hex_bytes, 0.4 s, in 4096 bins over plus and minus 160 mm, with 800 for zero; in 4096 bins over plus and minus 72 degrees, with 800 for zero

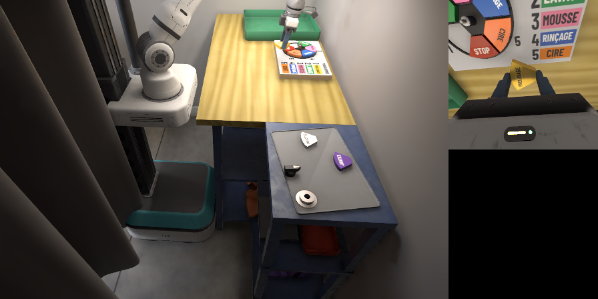R 265 550 1201, -16 99 1, -6 0 -100, 50. Base. Camera 1517, 0 72 70, 100 0 0

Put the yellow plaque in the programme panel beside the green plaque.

A9637C7B87A28015CA951800800800
